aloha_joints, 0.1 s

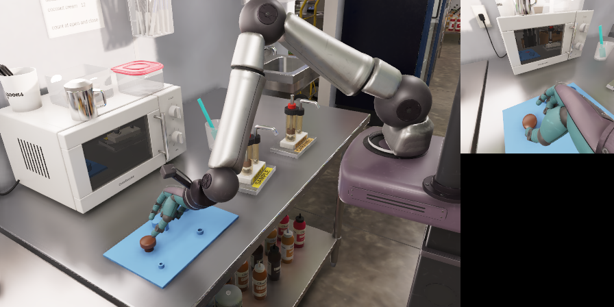R joints -22 61 31 103 60 -60 16, 530 327 83, 45 45 -77, 71 -71 0, 34, tips 15 13 124, 15 80 126, 6 44 74, -10 40 66, -21 39 60. Torso joints 811. Base. Camera -24 889 660, 45 -76 -46, -87 -50 -3
[-0.384, 1.056, 0.535, 1.799, 1.048, -1.055, 0.273, 0.35, 0.015, 0.013, 0.124, 0.015, 0.080, 0.126, 0.006, 0.044, 0.074, -0.010, 0.040, 0.066, -0.021, 0.039, 0.060, 0.811, 0.000, 0.000, 0.000]

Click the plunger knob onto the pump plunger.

[-0.394, 1.094, 0.525, 1.760, 1.036, -1.052, 0.273, 0.35, 0.015, 0.013, 0.124, 0.015, 0.081, 0.126, 0.006, 0.044, 0.074, -0.010, 0.040, 0.065, -0.021, 0.039, 0.059, 0.811, 0.000, 0.000, 0.000]
